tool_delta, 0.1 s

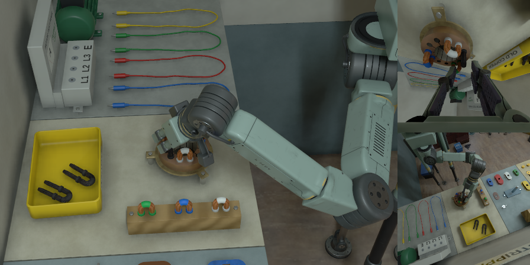R -54 870 840, -35 80 50, -83 -1 -56, 32. Base. Camera 977, 1 71 70, 100 -1 0

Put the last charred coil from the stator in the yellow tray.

R513501518 B500500500
